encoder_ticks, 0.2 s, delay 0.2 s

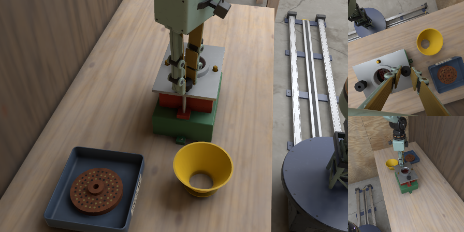R joints -31 34 111 0 35 58, 640 364 1010, 0 0 -100, 45 89 0, 34. Torso joints 164. Camera 543 1009 1555, 13 -69 -72, -98 -19 1
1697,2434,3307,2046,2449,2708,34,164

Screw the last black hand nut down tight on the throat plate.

1697,2434,3306,2045,2451,3126,0,164
